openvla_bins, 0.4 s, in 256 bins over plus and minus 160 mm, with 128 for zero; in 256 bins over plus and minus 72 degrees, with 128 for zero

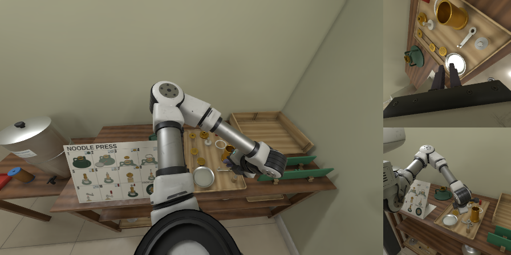R 164 162 583, -34 25 91, 68 73 5, 12. Base. Camera 704, 0 -73 -69

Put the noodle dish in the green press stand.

109 188 156 123 124 145 29 128 128 128
